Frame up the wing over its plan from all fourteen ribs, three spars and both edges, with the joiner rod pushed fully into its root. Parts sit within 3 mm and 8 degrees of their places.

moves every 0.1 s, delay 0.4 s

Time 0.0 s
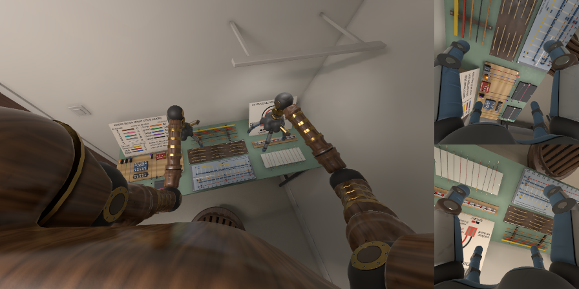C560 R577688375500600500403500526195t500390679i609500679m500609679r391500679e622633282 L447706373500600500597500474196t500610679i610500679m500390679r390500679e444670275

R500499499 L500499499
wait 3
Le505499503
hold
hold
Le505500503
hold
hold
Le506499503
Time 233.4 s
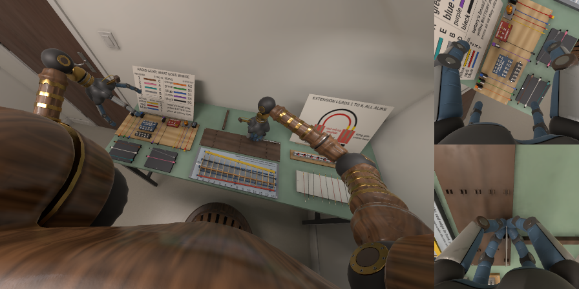C560 R558694374500600500586500552007t500488678i512500678m501514678r487499679e625621293 L378639388532594513579482441196t500610679i610500679m500390679r390500679e349613283

hold
hold
Rt500501499i499500499m499497498r503501498
Rt500501500i499500500m500499500r501500500
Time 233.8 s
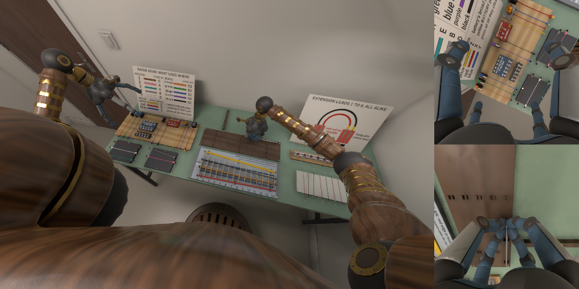C560 R556694375500600500586500552007t500488678i512500678m501514678r487499679e623621294 L378639388532594513579482441196t500610679i610500679m500390679r390500679e349613283

Rt500499500i501500500m500501500r499500500
Rt500498500i502500500m500502500r498500500
Rt500497500i503500500m500503500r497500500
Rt500497500i503500500m500503500r497500500
Rt500494500i506500500m499505500r494501500
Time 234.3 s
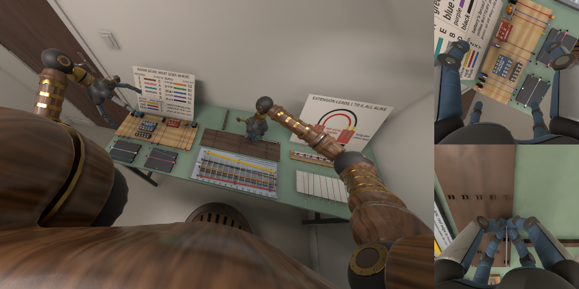C560 R556694375500600500586500552008t500487678i513500678m501514678r486499679e624621294 L378639388532594513578482441196t500610679i610500679m500390679r390500679e349613283

Ri505500500
Rt500496501i505500501
hold
Rm500501501
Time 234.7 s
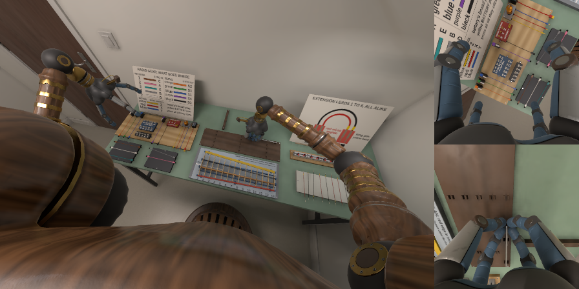C560 R556694375500600500586500552013t500484678i515500678m501517678r484499679e624621294 L378639388532594513579482441196t500610679i610500679m500390679r390500679e349613283

hold
R502500498
R504500497
R508500497
R511501497
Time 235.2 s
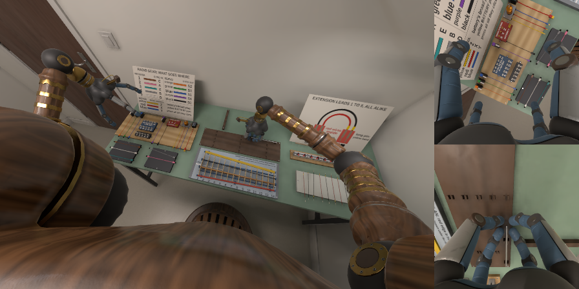C560 R556694375500600500586500552023t500479679i521500679m500521679r479499679e624621294 L378639388532594513578482441196t500610679i610500679m500390679r390500679e349613283

R511501496t500499500
R510502496
R507502497
Rm499501500
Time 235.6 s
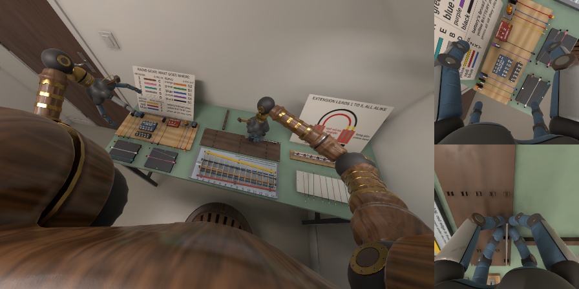C560 R559694374500600500586500552022t500479679i521500679m500521679r479499679e625621293 L378639388532594513578482441196t500610679i610500679m500390679r390500679e349613283

hold
Rr500501500
Rr499501501
Rt500504500i496500500m500496500r504501500
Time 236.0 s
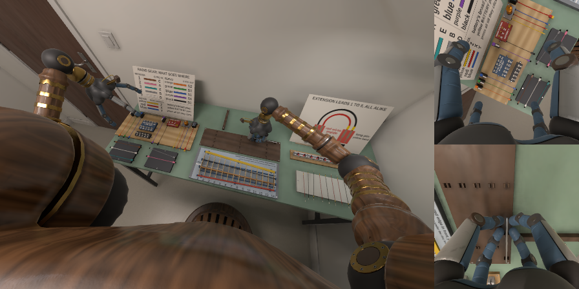C560 R562694373500600500586500552022t500479679i521500679m501520678r479499678e627621291 L378639388532594513578482441196t500610679i610500679m500390679r390500679e349613283

hold
Rt500505500i495500500r505500500
Rt500504500i495500500m500496500r504500500
Rt500504500i496500500m500496500r504500500
Rt500500499i499500500m500499500r501500500
Rt500503498i495500497m500496497r505500497
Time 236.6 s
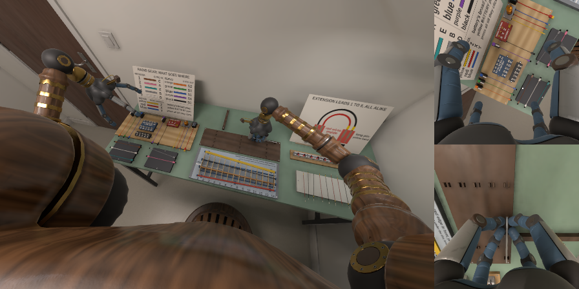C560 R562694373500600500586500552016t500482679i518500679m500518678r482500679e627621291 L378639388532594513578482441196t500610679i610500679m500390679r390500679e349613283

R500502499t500504497i493500496m500494496r507500496
hold
Ri495499497m499496498r505501497
hold
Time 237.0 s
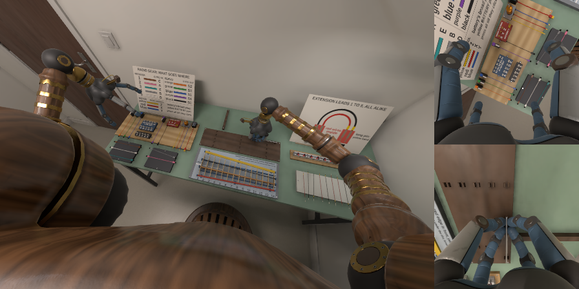C560 R562694373500600500586500552012t500484679i516500679m500516679r484500679e627621291 L378639388532594513578482441196t500610679i610500679m500390679r390500679e349613283

Rr504502498
hold
hold
Ri499500500m499497499r503502499
hold
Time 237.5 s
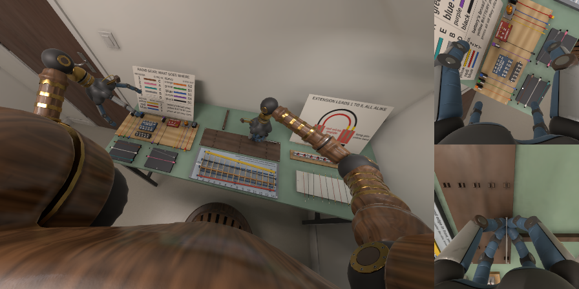C560 R562694373500600500586500552009t500486678i514501678m501514677r487499677e627621291 L378639388532594513578482441196t500610679i610500679m500390679r390500679e349613283

hold
Rr503501498
hold
Rm499498499
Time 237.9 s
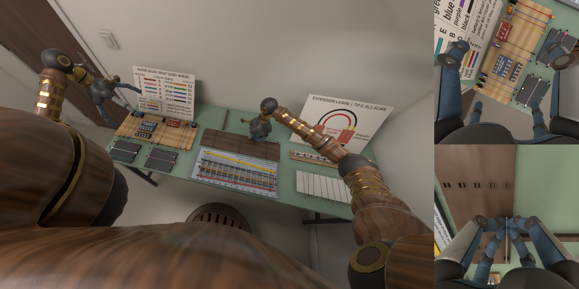C560 R562694373500600500586500552009t500486678i514501678m501514677r486499678e627621291 L378639388532594513579482441196t500610679i610500679m500390679r390500679e349613283

hold
hold
hold
R501494499
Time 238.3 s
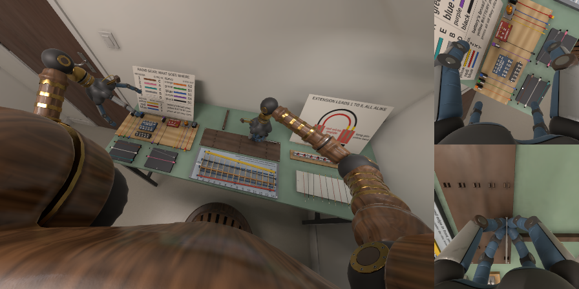C560 R562694373500600500586500552009t500486678i514501678m501514678r486499677e627621291 L378639388532594513578482441196t500610679i610500679m500390679r390500679e349613283

R501485499e502492505
R500473499e504487507
R500466499e504486508
R497471498e502489508
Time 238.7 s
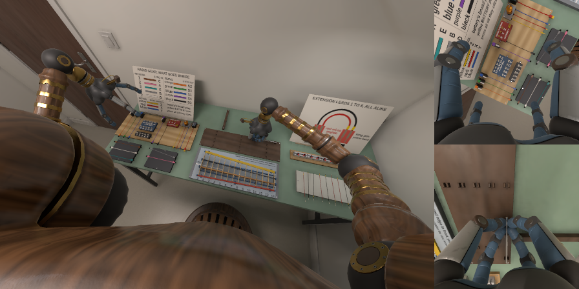C560 R562694373500600500586500552009t500486677i515501678m501515678r486499677e627621291 L378639388532594513578482441196t500610679i610500679m500390679r390500679e349613283

R493480497
R486490495
R480497493t500502499
R472500491
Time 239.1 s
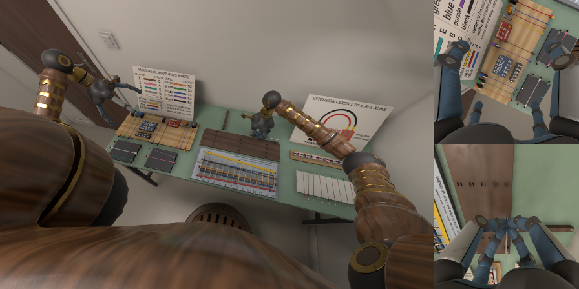C560 R562682373500600500586500552009t500486677i515502678m501515678r487499677e629617292 L378639388532594513578481441196t500610679i610500679m500390679r390500679e349613283

R464500489e483504512
R457499487500500501500e479504514
R452499485e475506515
R449500484e472507516
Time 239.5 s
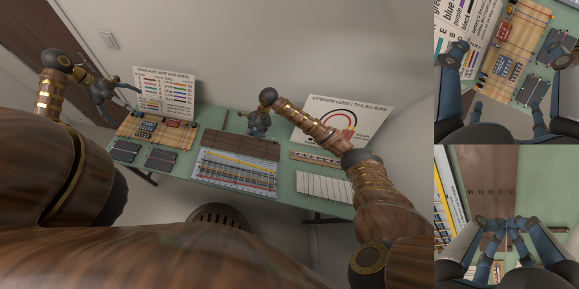C560 R554679371500600500586500552009t500486677i515502678m501515678r487499677e627616295 L378639388532594513579482441196t500610679i610500679m500390679r390500679e349613283

R448500484501500501500e470506516
R448499485e468505516
R448499485500499501500e466504516
R448499484500499502500e465504516
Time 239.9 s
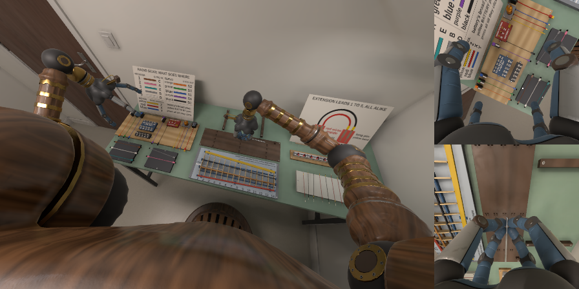C560 R534679366499600500586501552009t500486677i515502678m501515678r487499677e618618301 L378639388532594513579482441196t500610679i610500679m500390679r390500679e349613283

R448499484e464504514
R448500484e462503514
R448500484e460501513
R449499484501500501500e459500512
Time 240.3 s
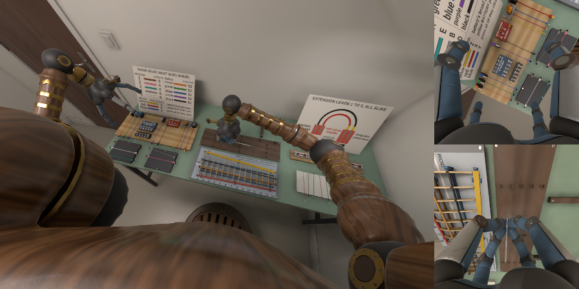C560 R511679360499600500585501552009t500486677i515502678m501515678r487499677e605621308 L378639388532594513579482441196t500610679i610500679m500390679r390500679e350613283

R449499484e459499510
R448499485501500502500e457498509
R448499484e456497508
R449499484e456496506
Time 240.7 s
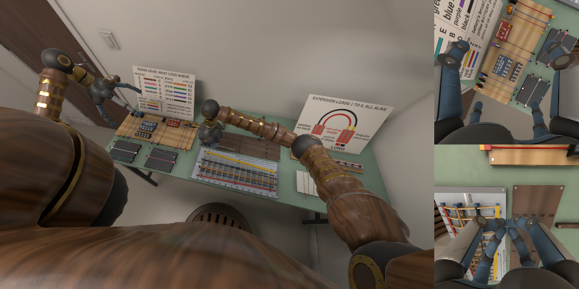C560 R488679353498600500585502552009t500486677i515502678m501515678r487499677e588622314 L378639388532594513579482441196t500610679i610500679m500390679r390500679e350613283

R451500485501499502500e457496504
R456503486e461497502
R462507488e465498499
R470514491e471501496
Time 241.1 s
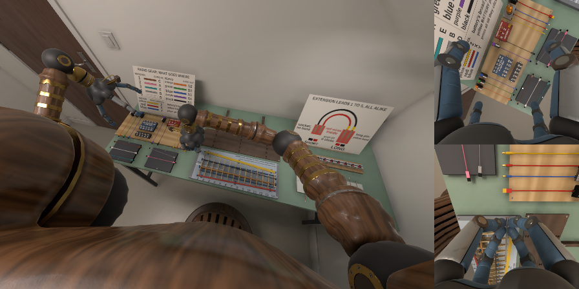C560 R465679347497600501585502552009t500486677i515502678m501515678r487499677e570621318 L378639388532594513579482441196t500610679i610500679m500390679r390500679e350613283

R478519493e478503495
R486517494
R492511496
R497505498
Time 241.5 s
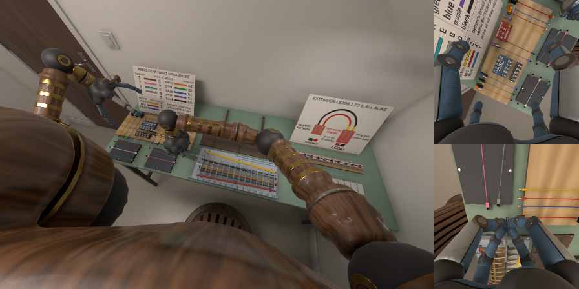C560 R446682342496600501585503553009t500486677i515502678m501515678r487499677e552619319 L379639388532594513579482441196t500610679i610500679m500390679r390500679e350613283

hold
R501499499500500501500
hold
R501499498
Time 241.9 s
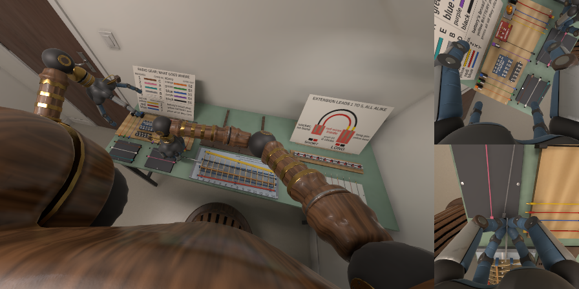C560 R440688340496600501585503553009t500486677i515502678m501515678r487499677e545621318 L379639388532594513579482441196t500610679i610500679m500390679r390500679e350613283

R502501494500499499500
R504502489500498498500
R505503489
R506502493
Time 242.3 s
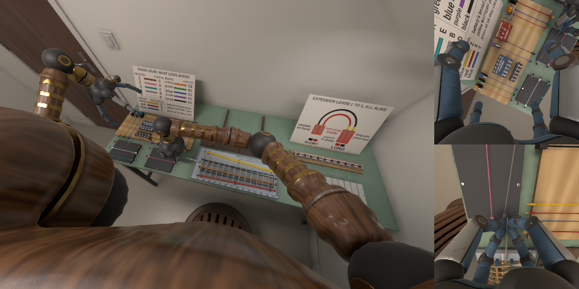C560 R440688340495600501585504553009t500486677i515502678m501515678r487499677e546621317 L379639388532594513578482441196t500610679i610500679m500390679r390500679e350613283

R505502496
R504501497
hold
hold
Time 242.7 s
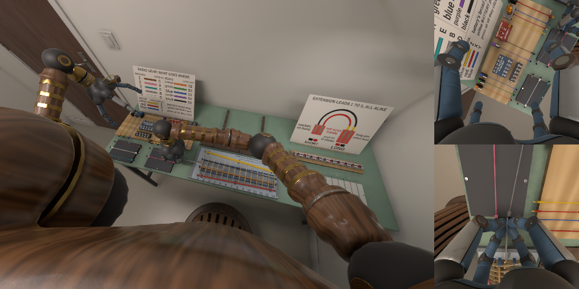C560 R441690337497600501584502554009t500486677i515502678m501515678r487499677e546622317 L379639388532594513578481441196t500610679i610500679m500390679r390500679e350613283

hold
R502499498
R503500498
R503500498
R503500499
